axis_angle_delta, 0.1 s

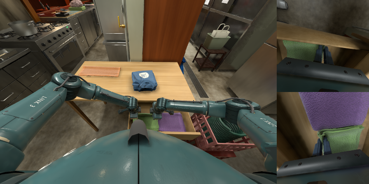R 435 -115 713, 21 6 -98, -98 2 -21, 7. L 439 22 715, 22 -7 -97, 98 1 22, 8. Base. Head 0 49. Camera 107 0 1347, 66 0 -75, 0 -100 0

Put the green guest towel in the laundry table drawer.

right position: 0.0 0.0 0.0; rotation: -0.02 -1.00 -0.01 0.5; gripper: 0.5
left position: 0.1 0.0 0.0; rotation: -0.03 -0.99 -0.15 0.2; gripper: 0.6
head: 0.1 0.0
